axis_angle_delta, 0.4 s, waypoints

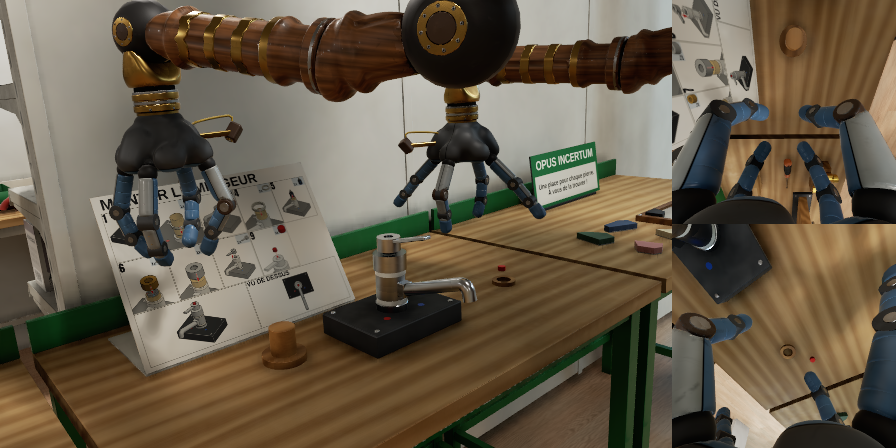R 499 -170 152, -1 1 -100, 15 -99 -1, 114, tips 0 -72 179, 146 0 157, 0 61 179, -146 0 158. L 589 387 219, 0 0 -100, -77 -64 0, 65, tips 0 43 179, 43 0 178, 0 -42 179, -43 0 179. Base. Camera -145 758 427, 71 -66 -24, -69 -72 -7

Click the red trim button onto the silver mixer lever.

right position: 0.1 -7.7 -5.1; rotation: -0.04 0.00 -1.00 10.4; gripper: 7.9; thumb: 0.0 1.8 0.0; index: 0.0 0.0 0.0; middle: 0.0 -2.0 -0.7; ring: 0.0 0.0 0.0
left position: 0.0 0.0 0.0; rotation: 0.98 0.19 -0.02 0.1; gripper: 6.5; thumb: 0.0 0.0 0.0; index: 0.0 0.0 0.0; middle: 0.0 0.0 0.0; ring: 0.0 -0.1 0.0
base: 0.0 0.0 0.0
